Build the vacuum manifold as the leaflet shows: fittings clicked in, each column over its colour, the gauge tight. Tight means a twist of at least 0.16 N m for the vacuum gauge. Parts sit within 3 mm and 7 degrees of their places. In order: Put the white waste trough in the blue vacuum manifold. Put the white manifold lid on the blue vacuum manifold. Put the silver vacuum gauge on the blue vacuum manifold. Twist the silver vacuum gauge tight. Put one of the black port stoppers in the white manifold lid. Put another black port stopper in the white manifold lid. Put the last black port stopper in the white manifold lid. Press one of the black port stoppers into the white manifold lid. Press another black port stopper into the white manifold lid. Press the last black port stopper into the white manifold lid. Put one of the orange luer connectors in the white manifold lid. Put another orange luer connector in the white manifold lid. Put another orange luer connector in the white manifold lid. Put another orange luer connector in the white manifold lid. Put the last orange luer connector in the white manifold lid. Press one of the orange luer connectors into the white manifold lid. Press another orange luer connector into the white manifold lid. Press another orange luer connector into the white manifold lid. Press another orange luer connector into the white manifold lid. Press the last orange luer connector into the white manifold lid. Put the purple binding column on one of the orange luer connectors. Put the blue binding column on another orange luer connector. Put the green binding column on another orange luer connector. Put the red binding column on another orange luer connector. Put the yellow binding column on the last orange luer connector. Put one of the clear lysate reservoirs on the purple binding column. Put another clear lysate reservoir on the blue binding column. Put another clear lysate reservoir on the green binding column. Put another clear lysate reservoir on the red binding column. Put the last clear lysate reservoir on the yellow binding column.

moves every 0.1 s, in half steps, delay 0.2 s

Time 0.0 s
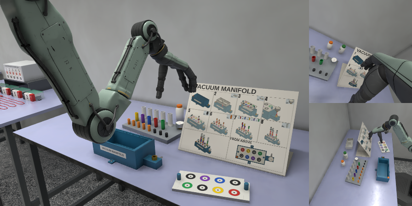C518 R514566495500600500584500554115t519487648i527625649m505626650r484626645e451567427

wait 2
Ri501500500m501500500r500488501
Ri502500500m502500500r500451492
Ri503500500m502500500r502430465
Rm502500500r503442438
Rr503474446
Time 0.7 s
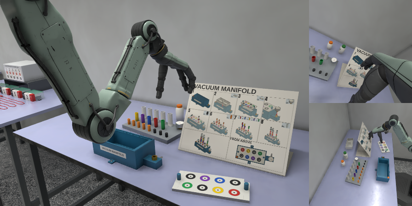C518 R514566495500600500584500554115t519487648i529625649m507626650r483575635e451567427

Rr501495471
hold
Ri500499500
R500488500t500504501i500494501m500496500r500500499
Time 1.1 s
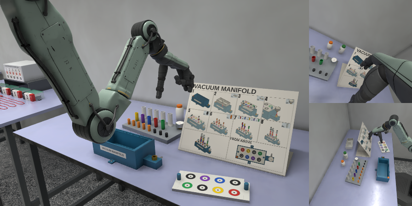C518 R514566495500600500584500554115t519487647i530625649m508626650r487548581e451568427

R500470500t500505501i500493501m500495500
R500458500m500495500
R500456500t500503501i501500500m501500500
R500468500t500515502i500494501m500494500r500500498
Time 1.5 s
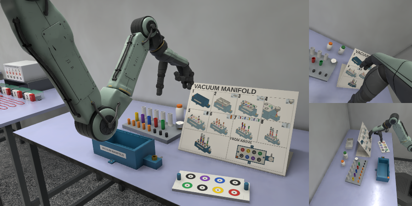C518 R514561495500600500584500554110t520491648i530618650m508622650r487548580e453567429

R500486500t500502500i500500499m500498500r500501500
Rt500507501i500497500m500495500r500500499
Rt500494498i500503499m500501500r500500501
Rt500496499i500502500
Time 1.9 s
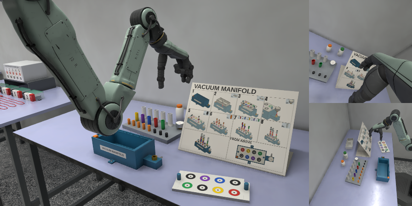C518 R514556495500600500584500554099t520498650i531616650m508617650r487549579e456565433

Rm500501500 B504500503
B513500510
B525500520
B536501528
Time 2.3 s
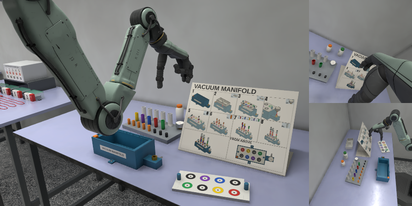C518 R514555497500600500584500555104t519495649i531618650m508618650r487549580e458565434

B545501535
R502502506 B551502539
B554502542
B553502540
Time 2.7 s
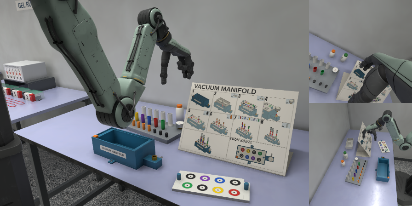C518 R518556515500600500579500561104t519494649i531618650m508618650r487549580e465565444

B548502536
B541501532
R498498496 B532501524
B521501516
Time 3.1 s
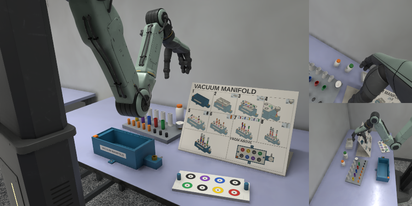C518 R521556543500600500570500571104t519494649i531618650m508618650r487549580e478565468

hold
R498496494
hold
hold
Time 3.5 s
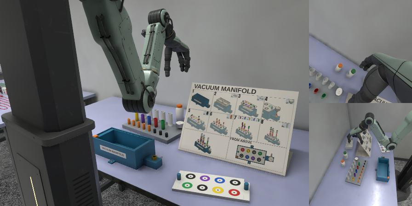C518 R521556548500600500568500573104t519494649i531618650m508618650r487549580e481565473

hold
hold
hold
hold
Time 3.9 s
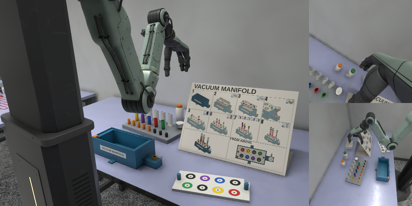C518 R521556548500600500568500573104t519494649i531618650m508618650r487549580e481565473

R517508504500508500500t500502500i500498500m500498500
R540522512500516500500t500505500i500495500m500495500
R560532519500524500500t500508500i500492500m500492500
R572538522500530500500t500510500i500491500m500490500
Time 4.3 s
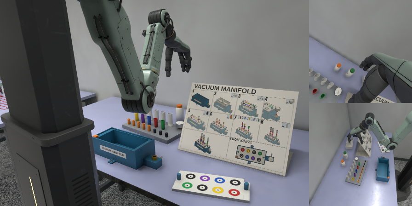C518 R523557548500600500571500570102t520496649i531616650m508617650r487549580e481564473

R580542521502534499500t500511500i500490500m500489500
R583546517501536497500t500511500i500490500m500489500
R585546517501536497500t500511500i500489500m500489500
R586546514501536497500t500510500i500489500m500489500
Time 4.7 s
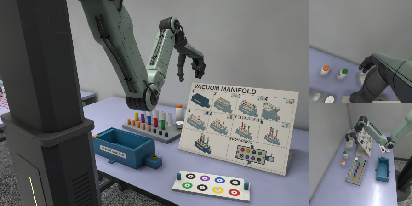C518 R539566553499600500585501552077t520508649i531604650m508604650r487549580e484563474

R587548511501538497500t500509500i500489500m500489500
R587548507501538497500t500509500i500489500m500489500
R585548501501536497500t500509500i500495500m500495500
R585548495501536497500t500508500i500495500m500495500
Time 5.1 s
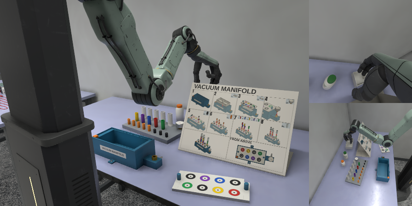C518 R561578556499600500597501523047t520522649i531588650m508588650r487549580e492559480

R586546488501536497500t500503500i500496500
R586546482501536497500t500500499i500499500m500499500
R582546473502536499500t501511498i500494499m500494499r500500498
R579546465501536497500t500501500i500499500m500499500r500500501
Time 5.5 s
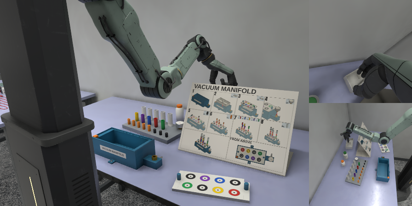C518 R580589554499600500600500496036t520528649i531583650m508584650r487549580e500553484

R575548462501536497500t500505499i500496499m500497499r500500499
R572550464499536498500t499496501i500502500m500502500r500500501
R563548469499532498500
R550546475501526497500
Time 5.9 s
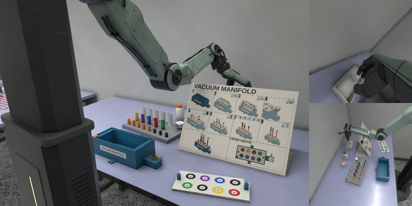C518 R596599546499600500595501469029t520533648i531580649m508581649r487549579e509546487

R534544482502518499500
R521538489500510500500
R511528495499504498500
R504518498
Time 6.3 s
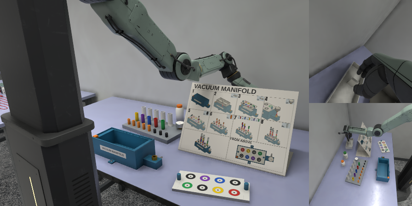C518 R605609542499600500589501455033t519530649i531582650m508582649r487549580e517539490

R500510500
hold
hold
R496516502
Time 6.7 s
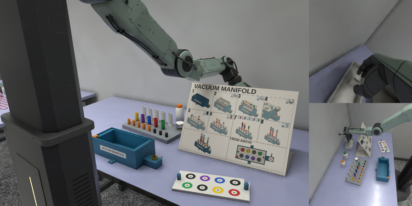C518 R605612542500600500589500455033t519530649i531582650m508582649r487549580e517538491

R495532504
R497538503500502500500
R499534503
R498526501
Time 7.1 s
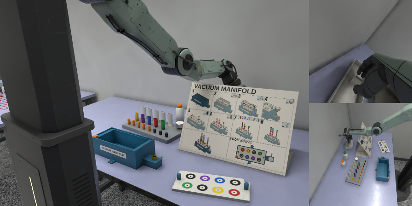C518 R605617542500600500589500454033t519530649i531582650m508582649r487549580e518535493

R500516500
R499508498
hold
hold
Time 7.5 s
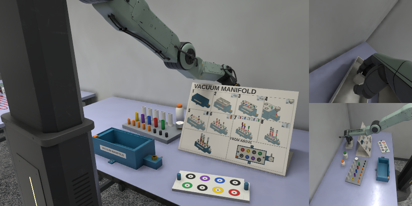C518 R604622542500600500589500454033t519530649i531582650m508582649r487549580e520532494

Rt500504500i500498500m500497500
Rt500506500i500496500m500496500
Rm500496500
Rt500505500i500496500m500496500
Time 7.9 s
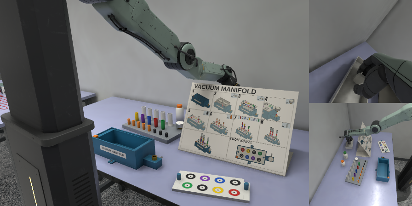C518 R604622542500600500589500454028t520533649i531581650m508580650r487549580e520532494

Rt500504500i500496500m500496500
Rt500504500i500496500m500495500
Rt500504500i500496500m500495500
Rt500504500i500496500m500495500
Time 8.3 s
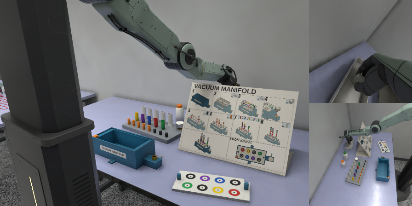C518 R604622542500600500589500454018t520539649i531576650m508575650r487549580e520532494

Rt500504500i500496500m500495500
Rt500505500i500496500m500495500
Rt500505500i500496500m500495500
Rt499500500i500495500m500500499
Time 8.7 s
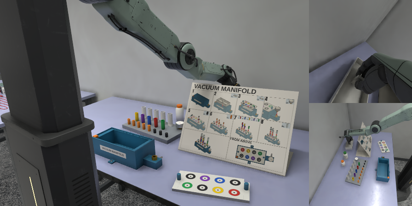C518 R604622542500600500589500454008t520543649i531571650m508570650r487549580e520532494

Rt500505498i500498499m500497498
Rt501516495i499495498m499493497r500500497
Rt502525490i498491496m499489495r500500496
Rt503526490i498489496m499488495
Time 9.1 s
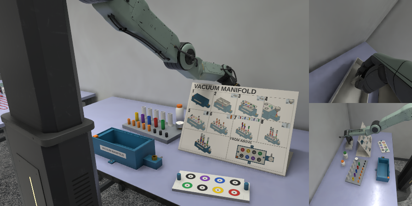C518 R604622542500600500589500454006t520544649i531569650m508569650r487549579e520532494

Rr500500497
Rr500500497
Rr500500497
Rr500501497
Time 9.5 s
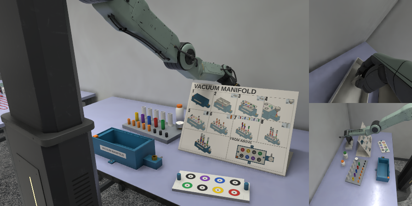C518 R604622542500600500589500454004t520545649i531569650m508568650r487549574e520532494

Rr500501497
R500490500500498500500
R500474500500496500500r500501497
R496462502500492500500
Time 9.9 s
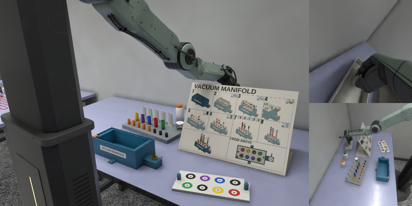C518 R604621542500600500589500455004t520545649i531569650m508569650r487550571e519534494

R492454501500488500500
R489452500500484500500m499488494r500501498
R489448500500482500500
R487440501500480500500
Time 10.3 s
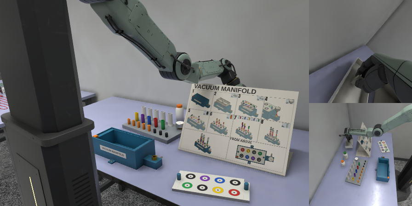C518 R603611542500600500593500463004t520545649i531569650m508569650r487551568e514543488

R486434502500476500500
R483426501501472502500
R483414501501468502500
R483408501500466500500
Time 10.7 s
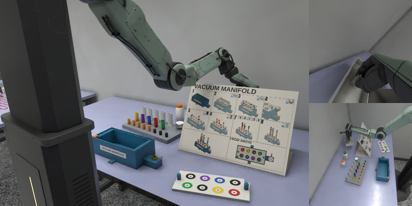C518 R600599543501600500597499477004t520545649i531569650m508568650r486551567e510548484

R481408501500466500500
R479408502500466500500
R478410500498466501500
R476410499499466503500
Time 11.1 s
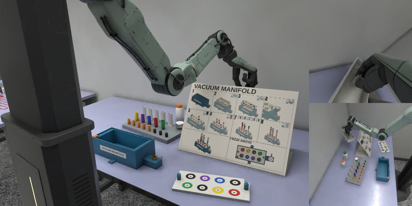C518 R595577543501600501600499506004t520545649i531569650m508568650r486551567e508552479

R475410497501466502500
R472412494500466500500i497488495
R468416491500466500500
R460422486499466503500
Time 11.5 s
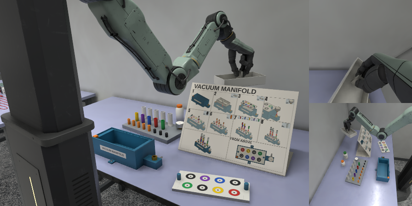C518 R589557542501600500595499532004t520545649i531569650m508568650r486551567e511550479

R447434477499466503500
R442450470501468502500
R443472467499472503500
R449494471499476503500
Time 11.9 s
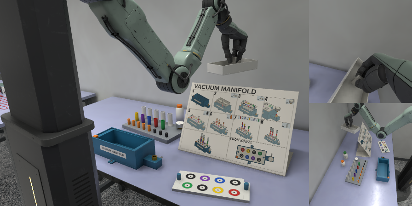C518 R580544538501600500585499553004t520545649i530569649m508568650r486551567e512549479

R464514480499482503500
R480520489499488503500
R493510494
R499502498
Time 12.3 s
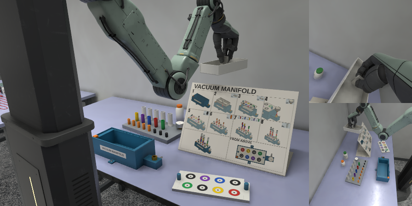C518 R570544532501600500574499567004t520545649i530569649m508568650r486551567e509554474

hold
hold
B498500502
B492500507
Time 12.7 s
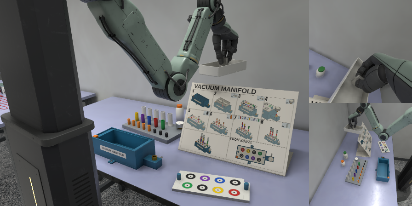C518 R570545532500600500574500567004t520545649i530569649m508568650r486551567e509554473

B483500516
B473499528
R492494497 B465498541
B458498547
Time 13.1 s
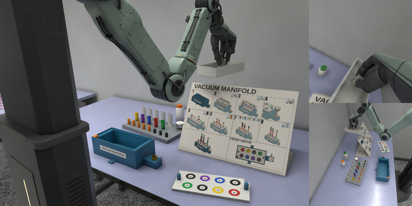C518 R563545530500600500572500569004t520545649i530569649m508568650r486551567e503554470

B452497550
B447496555
R499498498 B443495558
B440495557
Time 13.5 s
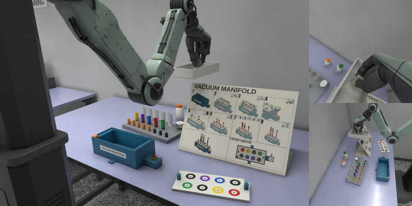C518 R537545530500600500564500577004t520545649i530569649m508568650r486551567e488554464

B439495555
B440495554
B442495551
B445496546
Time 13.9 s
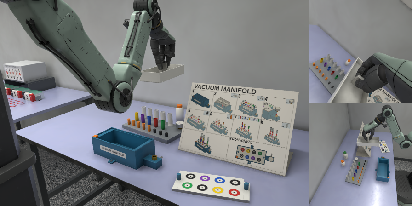C518 R495545521500600500548500588004t520545649i530569649m508568650r486551567e458554445

B450496541
B456497536
R502500502 B463497530
R504500502 B471497523
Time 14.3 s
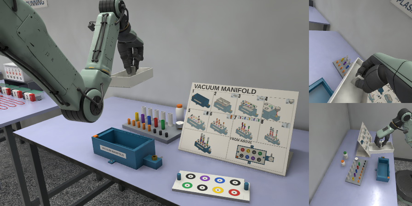C518 R466544509501600500535500594004t520545649i530569649m508568650r486551567e440554429

B479498515
R506502503 B488498505
hold
hold
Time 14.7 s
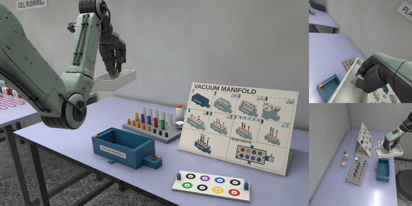C518 R456544502501600500530500595004t520545649i530569649m508568650r486551567e434554422

hold
hold
hold
hold
